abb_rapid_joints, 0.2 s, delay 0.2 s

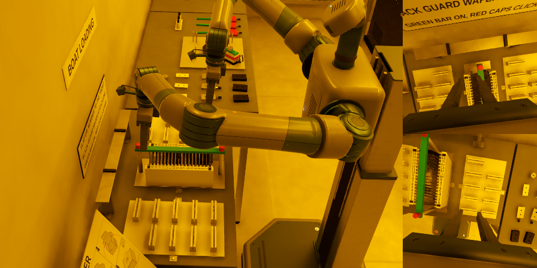R joints 120 45 -115 133 98 -73 84, 462 -202 197, 8 0 -100, 0 -100 0, 42. L joints 105 16 -106 84 100 -78 66, 679 39 184, 10 0 -100, 0 -100 0, 42. Torso joints 682. Base. Camera 476 1219 1191, 1 -77 -63, -100 -2 2
T_ROB_R: MoveAbsJ [120.1,44.5,-115.0,133.4,98.5,-73.1,83.7], vmax, fine, tool0;
T_ROB_R: g_MoveTo 41.9;
T_ROB_L: MoveAbsJ [104.9,16.1,-105.6,84.1,100.3,-78.1,65.8], vmax, fine, tool0;
T_ROB_L: g_MoveTo 41.9;
Set_torso [682.1];
Set_base [0.0,0.0,0.0];

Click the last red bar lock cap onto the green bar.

T_ROB_R: MoveAbsJ [120.1,44.5,-115.1,133.3,98.4,-73.1,83.7], vmax, fine, tool0;
T_ROB_L: MoveAbsJ [108.3,29.1,-106.9,101.7,99.2,-77.6,70.0], vmax, fine, tool0;
Set_base [0.1,0.0,0.0];
